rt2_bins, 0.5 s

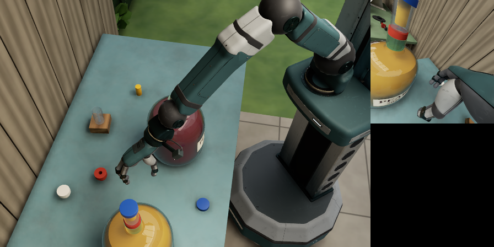R 699 -4 216, 3 15 -99, 97 -24 0, 63, tips 15 8 125, 24 86 125, 6 86 125. Base. Camera 822 515 1202, -27 -51 -81, -89 46 0

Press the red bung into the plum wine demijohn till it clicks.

0 155 54 78 134 126 93 86 128 128 128 128 128 128 128 128 128 128 128 128
